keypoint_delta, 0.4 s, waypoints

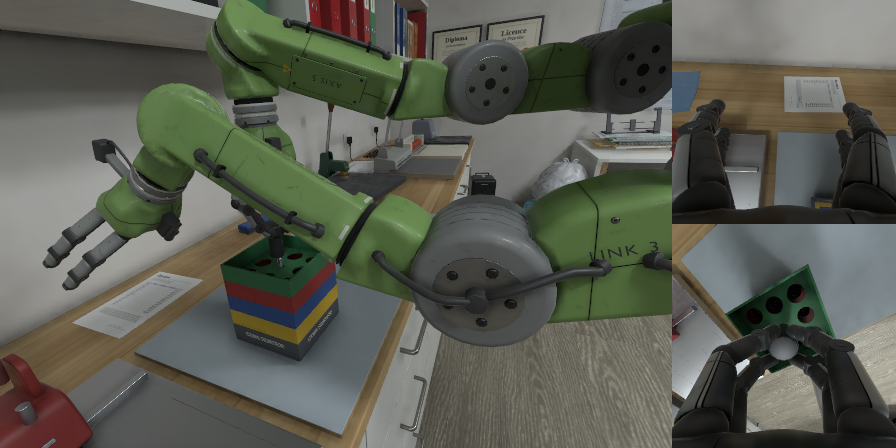R -113 181 470, 0 100 0, 81 0 58, 6, tips 19 -11 146, 18 11 146, -18 13 146, -18 -14 146. L -331 180 424, -70 64 31, 41 0 91, 126, tips 18 74 147, 18 -74 147, -18 -74 147, -18 74 147. Base. Camera 389, -3 37 93, 100 7 0

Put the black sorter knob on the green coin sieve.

R502503500505500504496500497t499509496i500481491m500485493r500519492 L500499501501503498500501498 B500500500
